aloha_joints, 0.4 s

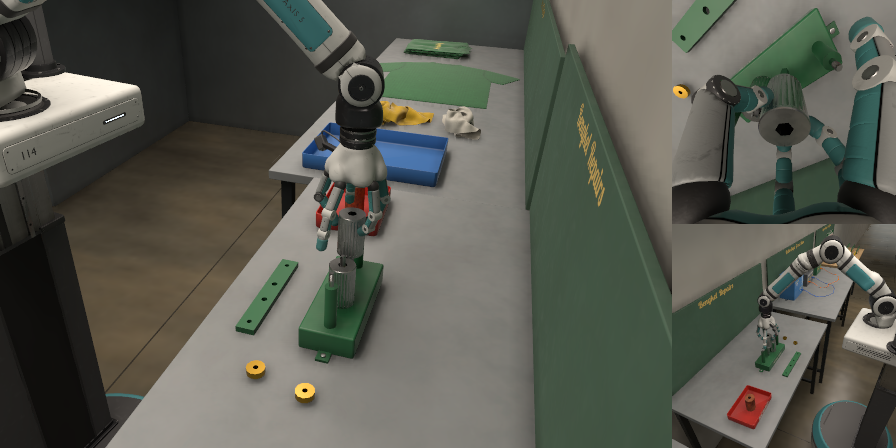R joints -21 44 92 0 45 14, 605 213 184, 0 -1 -100, 99 13 -1, 40, tips 0 -30 145, 89 -29 145, 17 23 146, -15 21 146, -89 -29 145. Torso joints 855. Base. Camera 909 -592 676, -33 80 -50, 92 40 3
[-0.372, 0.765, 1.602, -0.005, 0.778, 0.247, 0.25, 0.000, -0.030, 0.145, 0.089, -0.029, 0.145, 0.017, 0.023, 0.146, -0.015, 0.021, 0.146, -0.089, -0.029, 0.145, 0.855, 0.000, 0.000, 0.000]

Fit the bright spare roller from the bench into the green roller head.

[-0.372, 0.797, 1.597, -0.004, 0.751, 0.247, 0.16, 0.000, -0.005, 0.132, 0.090, -0.029, 0.145, 0.000, 0.001, 0.131, 0.002, 0.004, 0.134, -0.090, -0.029, 0.145, 0.855, 0.000, 0.000, 0.000]
